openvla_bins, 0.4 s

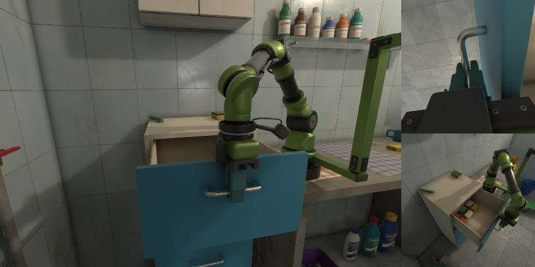R 72 125 393, 2 97 23, -21 -22 95, 10. Camera 337, -2 -97 -22

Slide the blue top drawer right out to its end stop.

130 130 119 128 128 128 0
